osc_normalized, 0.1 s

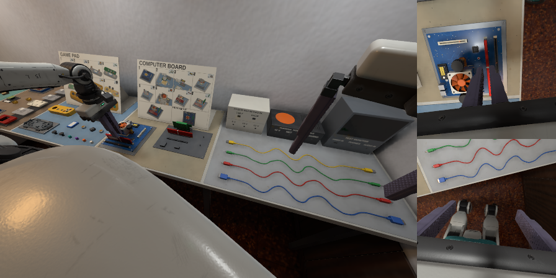R 370 -46 296, 0 0 -100, 0 -100 0, 128. L 235 649 63, 1 0 -100, -91 -42 -1, 13. Head 38 46. Camera 133 49 496, 54 42 -72, 61 -79 0

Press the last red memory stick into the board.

[0.000, 0.000, 0.000, 0.000, 0.000, 0.000, -1.00, 0.058, -0.052, 0.034, -0.004, -0.006, 0.251, 0.75, 0.000, 0.000]
